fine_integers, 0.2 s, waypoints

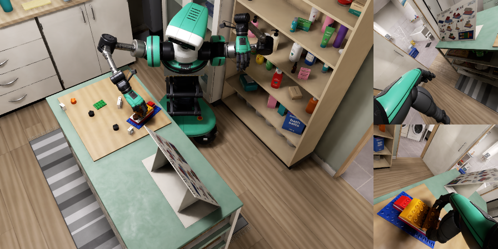R 574 -264 84, -1 0 -100, 62 78 0, 57, tips 14 9 125, 24 82 125, 6 82 126, -10 43 56, -22 42 51. L 421 276 276, 1 0 -100, -100 0 -1, 96, tips 15 12 123, 21 -106 124, 4 -106 125, -13 -107 122, -28 -104 102. Base. Camera 1761 -91 1412, -63 5 -78, 6 100 1
57360,-26383,8412,-10359,-29576,-29,5740,1425,950,12451,2368,8189,12529,573,8191,12555,-1010,4257,5597,-2178,4170,5098,42055,27597,27643,-22177,22136,-44,9600,1512,1212,12305,2108,-10568,12423,400,-10622,12529,-1251,-10688,12155,-2811,-10439,10221,0,0,0

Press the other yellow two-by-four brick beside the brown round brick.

57351,-26351,8407,-10698,-29476,-17,4264,1628,4434,11761,2261,6490,12317,491,6401,12134,-1047,4209,5576,-2136,4170,5086,42085,27580,27641,-22190,22145,-43,9600,1507,1200,12308,2109,-10567,12423,400,-10622,12529,-1253,-10688,12155,-2814,-10439,10221,6,-1,0
